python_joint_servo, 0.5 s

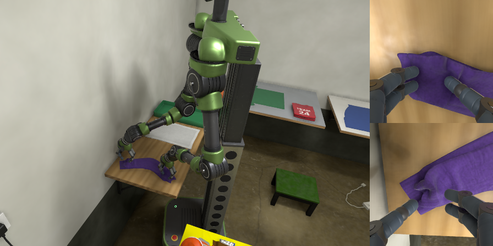R joints -29 4 75 -32 -50 -127, 495 -46 858, 0 0 -100, -99 17 0, 38, tips 0 -28 146, 12 27 147, -12 27 146. L joints -60 -26 95 -33 -37 -129, 228 38 819, 0 0 -100, 87 -50 0, 37, tips 0 28 145, 12 -26 147, -12 -26 146. Torso joints 815. Base. Camera 191 1087 1959, -4 -82 -57, -100 0 7
right.servo_j([-0.497, 0.069, 1.303, -0.551, -0.869, -2.224])
right.gripper.move(0.038)
right.move_thumb(0.000, -0.028, 0.146)
right.move_index(0.012, 0.027, 0.147)
right.move_middle(-0.012, 0.027, 0.146)
left.servo_j([-1.043, -0.461, 1.651, -0.568, -0.639, -2.255])
left.gripper.move(0.037)
left.move_thumb(0.000, 0.028, 0.145)
left.move_index(0.012, -0.026, 0.147)
left.move_middle(-0.012, -0.026, 0.146)
torso.move(0.815)
base.move(0.000, 0.000, 0.000)

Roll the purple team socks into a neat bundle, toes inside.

right.servo_j([-0.484, 0.037, 1.367, -0.533, -0.897, -2.254])
right.move_middle(-0.012, 0.028, 0.147)
left.servo_j([-1.044, -0.460, 1.646, -0.572, -0.636, -2.250])
left.gripper.move(0.029)
left.move_thumb(0.000, 0.024, 0.145)
left.move_index(0.012, -0.023, 0.146)
left.move_middle(-0.012, -0.021, 0.147)
